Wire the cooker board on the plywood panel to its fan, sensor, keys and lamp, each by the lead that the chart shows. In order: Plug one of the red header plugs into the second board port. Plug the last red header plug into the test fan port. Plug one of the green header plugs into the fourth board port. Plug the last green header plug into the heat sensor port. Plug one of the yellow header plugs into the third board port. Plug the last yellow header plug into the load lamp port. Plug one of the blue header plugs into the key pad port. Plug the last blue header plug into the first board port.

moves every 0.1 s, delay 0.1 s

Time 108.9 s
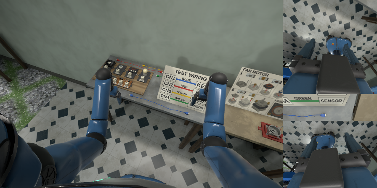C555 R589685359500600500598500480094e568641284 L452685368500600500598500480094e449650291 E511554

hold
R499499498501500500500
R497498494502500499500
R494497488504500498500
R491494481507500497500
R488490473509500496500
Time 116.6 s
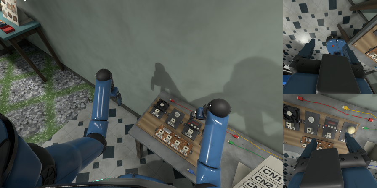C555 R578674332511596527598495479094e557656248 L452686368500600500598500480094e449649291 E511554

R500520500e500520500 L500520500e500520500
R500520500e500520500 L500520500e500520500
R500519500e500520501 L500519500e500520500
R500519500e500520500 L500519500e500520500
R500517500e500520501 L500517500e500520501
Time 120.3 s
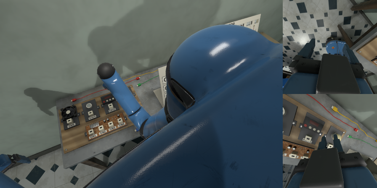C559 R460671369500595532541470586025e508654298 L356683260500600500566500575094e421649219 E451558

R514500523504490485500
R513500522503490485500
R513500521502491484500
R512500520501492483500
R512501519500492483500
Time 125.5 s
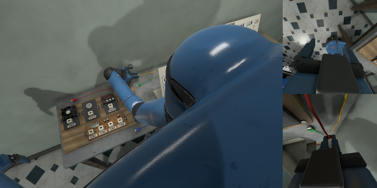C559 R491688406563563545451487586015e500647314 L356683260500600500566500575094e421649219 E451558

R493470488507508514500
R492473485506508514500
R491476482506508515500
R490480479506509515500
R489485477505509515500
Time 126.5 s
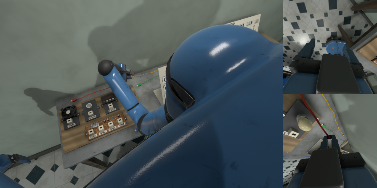C559 R479667384536581546497451587015e506652301 L356684260500600500566500575094e421649219 E451558

R486501472503508515500
R486500472503508515500
R485500472503508516500
R485500471503508516500
R485500471502508515500
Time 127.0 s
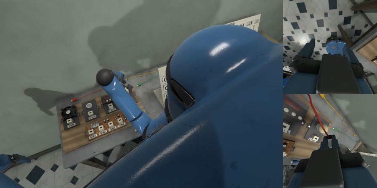C559 R472667370521585548523448582015e511655292 L356684260500600500566500575094e421649219 E451558

R485500470502509515500
R484500469501509516500
R484500469501509516500
R483501467500509515500
R483501466500509515500
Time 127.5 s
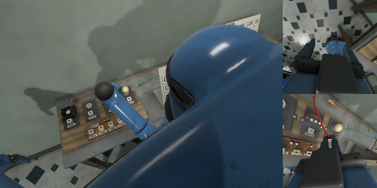C559 R463667352501587550553457573015e519657284 L356684260500600500566500575094e421649219 E451558

R482500465499510515500
R482500464499510515500
R481500462499511514500
R480501461498511514500
R479507460498511514500
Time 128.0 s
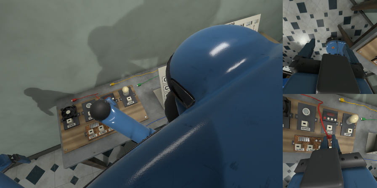C559 R453667332487585551576475560015e526657280 L356683260500600500566500575094e421649219 E451558

R480515461498512513500
R483526467498511512500
R488534476498510511500
R494532487498507507500
R497525494499503504500
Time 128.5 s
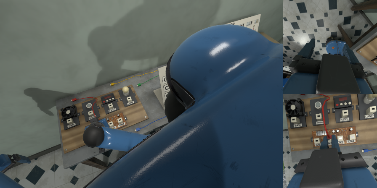C559 R444676314479583552589495544015e531657280 L356684260500600500566500575094e421649219 E451558

R499515498
R500507499
hold
hold
hold
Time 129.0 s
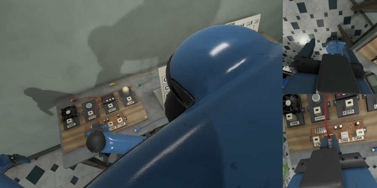C559 R442685311477582552592500540015e533656280 L356684260500600500566500575094e421649219 E451558

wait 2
R499501501
R499503501
R499505500500500501500
R500506500
R500505500
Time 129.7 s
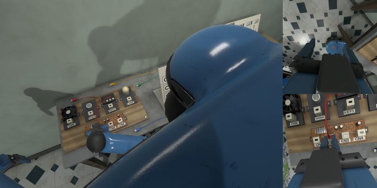C559 R442687312476582552592501540015e534656280 L356684260500600500566500575094e421649219 E451558

R500505500
R500506500
R500507500
R500508500
R500510500499500499500
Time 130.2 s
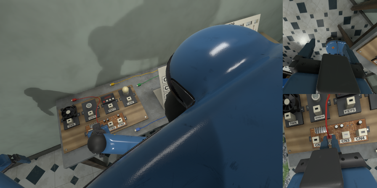C559 R441688312476581553592501540015e534656281 L356683260500600500566500575094e421649220 E451558

R500510500
R500509500
hold
hold
hold
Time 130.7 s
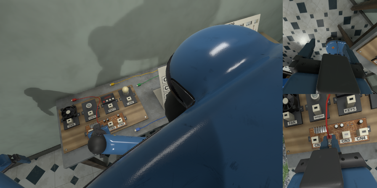C559 R441690312476581554592501540015e534656281 L356683260500600500566500575094e420649220 E451558

R500504500
R500501499498500499510
R501500499
hold
hold
hold
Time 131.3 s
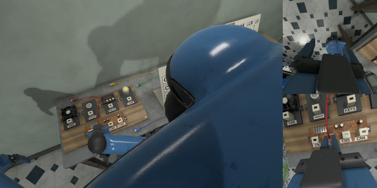C559 R442690311477582553592501540017e534656280 L356683260500600500566500575094e421649219 E451558

R500500500
hold
hold
hold
hold
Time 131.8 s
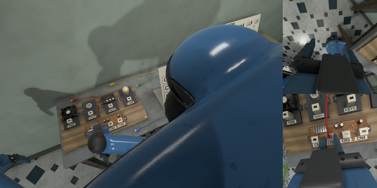C559 R442690311477582552592501540025e534656280 L356683260500600500566500575094e421649219 E451558

R501497499
R501494497
R503488494
R504480491
R505468488
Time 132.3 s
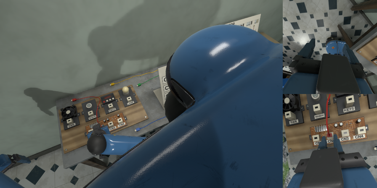C559 R443686309477582552592501540025e534656281 L356683260500600500566500575094e421649219 E451558

R504460488
R497470499495504502500
R490485512490509504500
R485495521487511506500
R483499524487511506500
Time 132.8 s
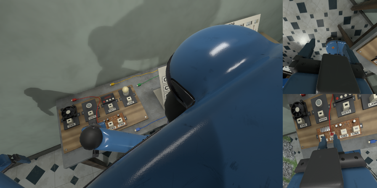C559 R441672310477586546595509532025e528657281 L356683260500600500566500575094e421649220 E451558

R484500524487511506500
R485499522487511506500
R485499521487511506500
R485500521487511507500
R486500521487511507500
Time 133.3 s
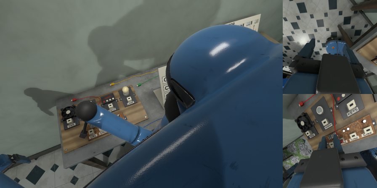C559 R432672322474593528597525507025e515656283 L356683260500600500566500575094e421649219 E451558

R486500520487511506500
R486500519487511506500
R487500519487511506500
R487499519487511506500
R487499519487511507500
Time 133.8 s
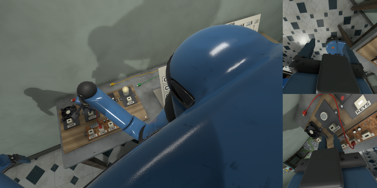C559 R425672333467594510592534479025e506654291 L356684260500600500566500575094e421649219 E451558

R486499519487511507500
R487500519487511506500
R487500519487511506500
R487499519487511507500
R487499519487511507500
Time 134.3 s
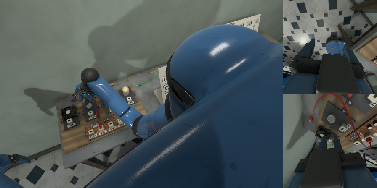C559 R417672344457590494580536451025e500651300 L356684260500600500566500575094e421649219 E451558

R486500518487511506500
R486500519487511506500
R486500520487511506500
R486502519487511506500
R485505519487511507500
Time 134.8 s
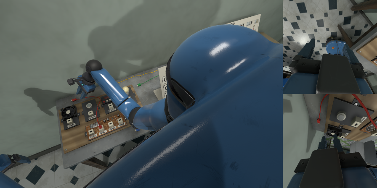C559 R409672354444581483563528428025e496648309 L356683260500600500566500575094e421649219 E451558

R485508518487511507500
R485511516487511506500
R485516514487511506500
R485520511488511507500
R487524508488511506500
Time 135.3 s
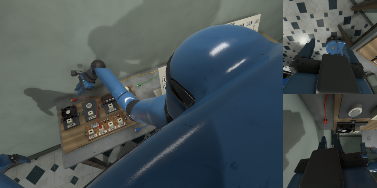C559 R401679363431568477544514411025e493644316 L356683260500600500566500575094e421649219 E451558

R489525505488510505500
R492521502491508505500
R495516500494506504500
R497510499497503502500
R498505499499502500500
